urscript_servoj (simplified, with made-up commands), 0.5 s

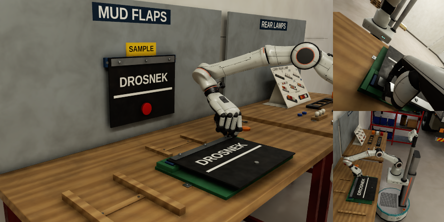R joints -20 52 57 -32 131 157, 592 233 46, 1 1 -100, -99 11 -1, 0, tips 26 51 155, 26 79 158, 10 64 89, -15 61 79, -31 60 72. Torso joints 508. Base. Camera -100 1319 460, 68 -70 -23, -71 -70 1
servoj([-0.3438, 0.9063, 0.9934, -0.5559, 2.2895, 2.7455])
rq_move(255)
set_thumb([0.026, 0.051, 0.155])
set_index([0.026, 0.079, 0.158])
set_middle([0.010, 0.064, 0.089])
set_ring([-0.015, 0.061, 0.079])
set_little([-0.031, 0.060, 0.072])
set_torso([0.508])
set_base([0.000, 0.000, 0.0000])

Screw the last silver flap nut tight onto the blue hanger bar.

servoj([-0.5111, 0.8626, 1.0640, -1.0099, 2.2941, 2.0317])
rq_move(244)
set_thumb([0.026, 0.047, 0.155])
set_index([0.025, 0.084, 0.158])
set_little([-0.032, 0.060, 0.072])
set_base([0.000, 0.000, -0.0003])
